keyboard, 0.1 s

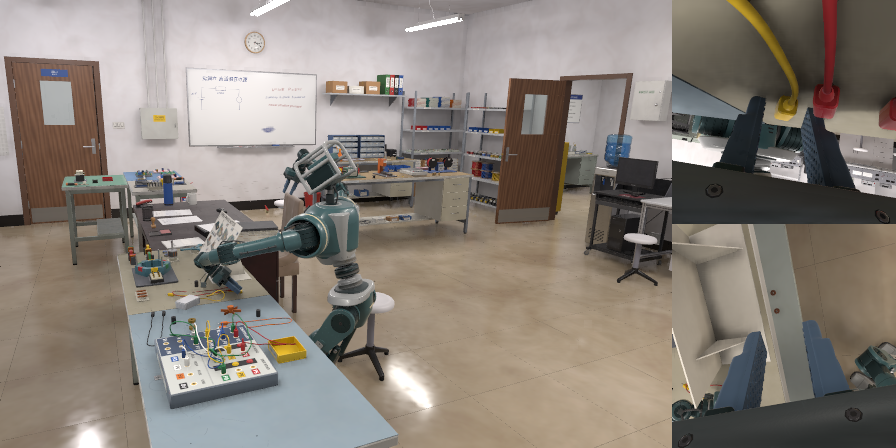R -239 445 2571, -41 90 14, 85 32 43, 30. L -424 829 2146, 76 65 -2, 3 0 100, 30. Base. Camera 846, 1 23 97, 100 -2 0

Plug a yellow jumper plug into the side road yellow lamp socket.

L> f2
